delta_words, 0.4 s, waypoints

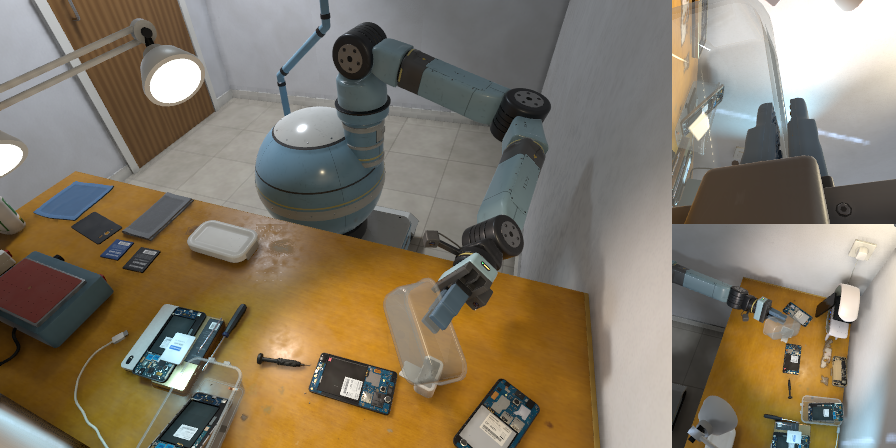R 111 498 301, -62 -9 -78, 42 -87 -24, 11. Camera 634, -6 69 73, 100 9 0

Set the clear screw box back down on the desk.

R left 59 up 39 away 2 tipaway 10 cw 6 tipright 26 close 3
